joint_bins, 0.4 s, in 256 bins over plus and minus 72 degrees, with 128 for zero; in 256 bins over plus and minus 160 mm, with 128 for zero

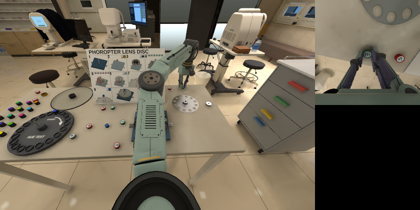R joints -8 104 91 49 -102 -99 -57, 864 -198 24, 0 0 -100, -27 96 0, 22. Torso joints 550. Base. Camera 238 -2 434, 72 -2 -69, -3 -100 0

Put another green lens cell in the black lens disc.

128 129 127 128 128 126 128 26 128 128 128 128
